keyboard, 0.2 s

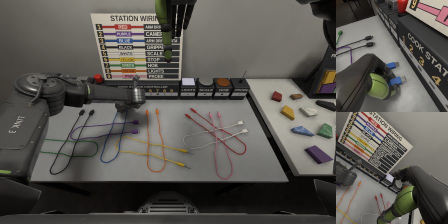R 1 148 327, 0 100 0, 0 0 100, 96, tips 15 -12 123, 21 106 124, 4 106 125, -13 107 122, -28 104 102. L -227 571 498, 3 90 43, 100 -2 -3, 4, tips 15 -33 124, 16 -60 126, 7 -44 72, -10 -40 64, -21 -39 58. Base. Head 0 51. Camera 1413, 0 78 62, 100 0 0

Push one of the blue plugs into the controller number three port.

L> d1 r21 k1 q1 x4 thumb 0 -1 -1 index 0 2 -1 middle 0 0 -2 ring 0 0 -2 little 0 -1 -2
